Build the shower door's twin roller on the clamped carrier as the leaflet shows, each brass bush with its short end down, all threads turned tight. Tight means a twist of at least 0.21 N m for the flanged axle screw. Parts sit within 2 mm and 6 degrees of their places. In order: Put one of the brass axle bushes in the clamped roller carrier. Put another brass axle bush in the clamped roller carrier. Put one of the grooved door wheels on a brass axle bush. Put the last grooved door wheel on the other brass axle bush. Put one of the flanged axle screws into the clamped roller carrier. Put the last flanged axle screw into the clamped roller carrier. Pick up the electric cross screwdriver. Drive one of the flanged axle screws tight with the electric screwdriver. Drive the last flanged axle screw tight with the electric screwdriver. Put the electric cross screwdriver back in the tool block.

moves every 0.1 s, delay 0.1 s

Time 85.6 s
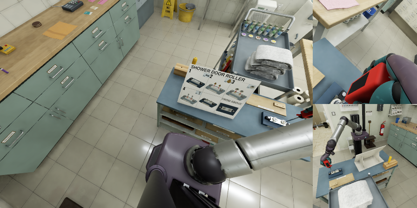C564 R715649302502600501597498474036t515521624i520572625m504572625r487568621l472569610e614569265

R498508499
R498508499500501501500
hold
hold
hold
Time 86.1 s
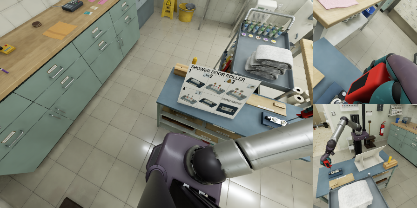C564 R715649302502600501596499473036t515521624i520573626m504572625r487568621l472569610e614569265

R498507498500500500500
R498507498
hold
R498508498499501501500
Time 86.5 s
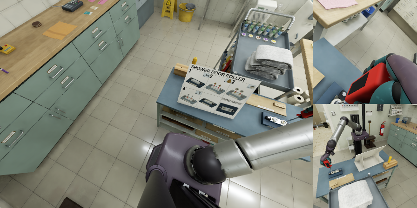C564 R715649302502600501596498473036t514521624i521572626m504573626r487569622l472569610e614569265

Rt500528491i500484496
hold
R498507498500501501500
hold
